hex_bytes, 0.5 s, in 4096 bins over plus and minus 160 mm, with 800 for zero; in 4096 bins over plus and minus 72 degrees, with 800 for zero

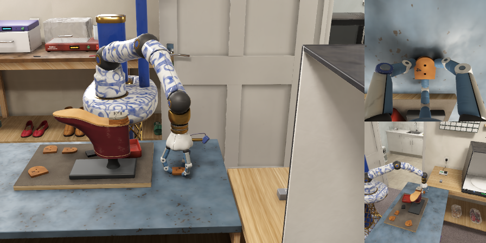R -12 707 1297, 0 100 0, -46 0 -89, 43, tips 0 -29 145, 25 14 145, -27 16 145. Base. Camera 721, 0 37 93, 100 0 0

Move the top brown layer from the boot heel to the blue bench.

8027FF7F5800800800ABA80069C8A49AB8F191463091590F800800800
